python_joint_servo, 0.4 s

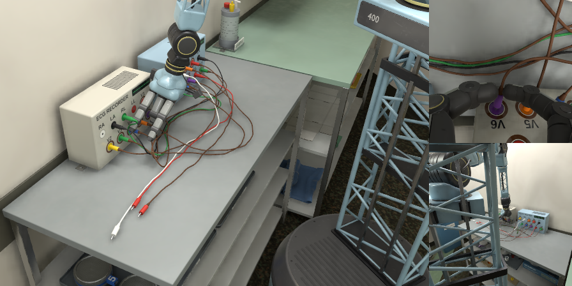R joints 41 65 2 103 -28 -4 -54, 601 -427 45, 25 -13 -96, 74 66 10, 5, tips 0 -15 158, 30 125 157, 0 13 161, -30 124 157. Torso joints 756. Base. Camera 1052 678 790, -42 -70 -57, -87 49 4
arm.servo_j([0.720, 1.128, 0.035, 1.795, -0.485, -0.071, -0.939])
arm.gripper.move(0.005)
arm.move_thumb(0.000, -0.015, 0.158)
arm.move_index(0.030, 0.125, 0.157)
arm.move_middle(0.000, 0.013, 0.161)
arm.move_ring(-0.030, 0.124, 0.157)
torso.move(0.756)
base.move(0.000, 0.000, 0.000)

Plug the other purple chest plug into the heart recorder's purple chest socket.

arm.servo_j([0.721, 1.128, 0.036, 1.795, -0.486, -0.072, -0.939])
arm.gripper.move(0.000)
arm.move_thumb(0.000, 0.006, 0.144)
arm.move_index(0.030, 0.114, 0.165)
arm.move_middle(0.000, -0.022, 0.135)
arm.move_ring(-0.030, 0.114, 0.165)
